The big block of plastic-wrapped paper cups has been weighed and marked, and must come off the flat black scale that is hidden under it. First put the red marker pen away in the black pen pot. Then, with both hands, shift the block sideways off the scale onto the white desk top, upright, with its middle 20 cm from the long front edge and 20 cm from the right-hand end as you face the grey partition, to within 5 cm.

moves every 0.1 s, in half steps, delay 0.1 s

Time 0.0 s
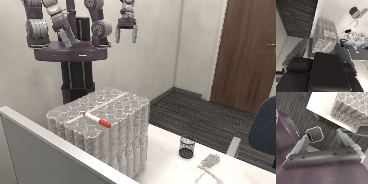C525 R418571542540592498501498400094e357478587 L487569565495591458590486459094e436479608

hold
L497500493500504498500
L494504483501508496497
R498498500 L491510466501516492500
L487514448502524486497
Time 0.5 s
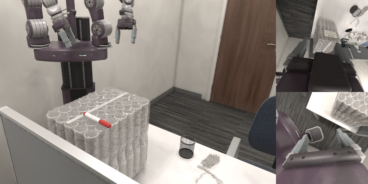C525 R418571542540592498501498400094e357478587 L486571561495591460587484453091e438479609

L482518429501534482500
L478522412501540480497
L477526404501544476500
L476526402501546476496
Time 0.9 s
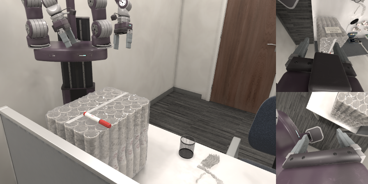C525 R418571542540592498501497400094e357478587 L482577541499593463563472428081e447478604

L476524400499548476500
L476524400499548476497
L474524399499548478500
L474524399499548478497
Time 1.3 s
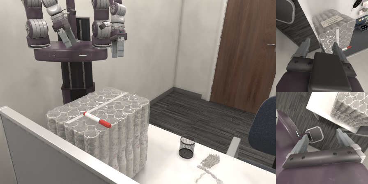C525 R418571542540592498501497400094e357478587 L477583519503594465528466410075e455480588

L476524400499546476500
L476524400499546476497
L474526399501548476500
L474526399501548476497
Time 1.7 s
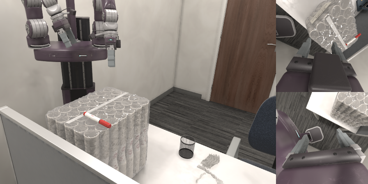C525 R418571542540592498501498400094e357478587 L473588500507594466495466406072e456487569

L476524400499548478500
L476524400499548478496
L476524400499546476500
L476524400499546476497
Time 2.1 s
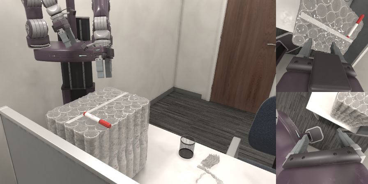C525 R418571542540592498501498400094e356478587 L467594478511593464457472414065e454497553

L476524400501548476500
L476526400501548476497
L478526400499546476500
L478524400499546476500
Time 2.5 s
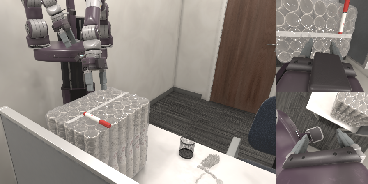C525 R418571542540592498501498400094e356478587 L462600456515592462427485434059e450513538

L479520406499544478500
L481518421499538482497
L486514439498528486500
L491508460497518490500
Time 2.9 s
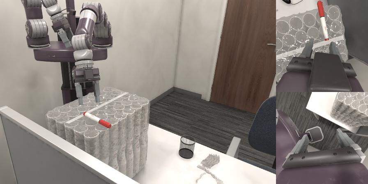C525 R418571542540592498501498400094e356478587 L458604439516590459410497456056e448531528

L497504479497510493500
L499500494498506498500
hold
L502498502
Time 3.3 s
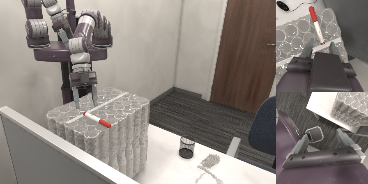C525 R418571542540592498501498400094e356478587 L458605436517589458408499461056e447536527

hold
L502502498
L503508494
L506518489
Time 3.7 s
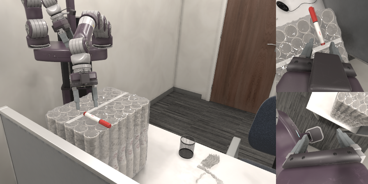C525 R418571542540592498501498400094e356478587 L458606435517589458408499461056e448538526

L506528483
L506530483
L504524488
L503512494
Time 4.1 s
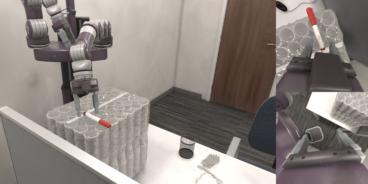C525 R418571542540592498501498400094e356478587 L460612431516589458408499461056e448552524

hold
L499502504498500500460
L499502504500500500460
L498502502500500500465
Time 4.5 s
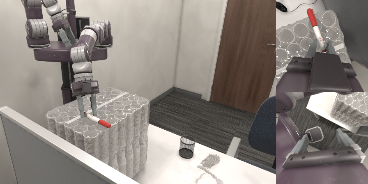C525 R418571542540592498501498400094e356478587 L460612431517589458408499461016e448554524

hold
L498500502
L499490504
L501476506
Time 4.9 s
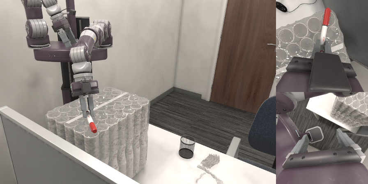C525 R418571542540592498501498400094e356478587 L460611431517589458408499461016e448554524

L504456515
L505446521
L505454523
L503472519
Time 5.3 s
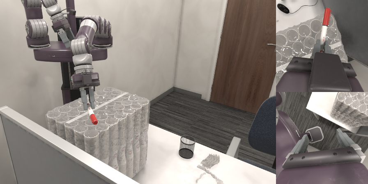C525 R418571542540592498501498400094e356478587 L461603433517589458408499461015e449539526

L503486510
hold
hold
hold
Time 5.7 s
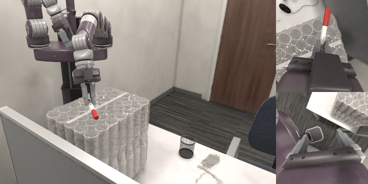C525 R418571542540592498501498400094e356478587 L461601434517589458408499461015e449536527

hold
hold
L499496506
L499496508
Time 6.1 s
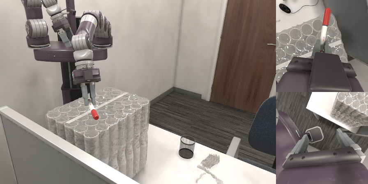C525 R418571542540592498501498400094e356478587 L461601435517589458408499461015e449536527

hold
L499496504
hold
hold
L509492507
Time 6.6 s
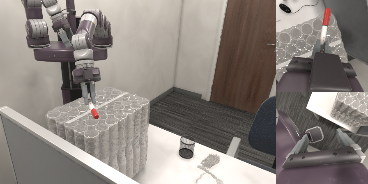C525 R418571542540592498501498400094e356478587 L461601435517589458408499461015e449535527

L520484515
L537474523
L556470532502502500500
L575472543507512495500
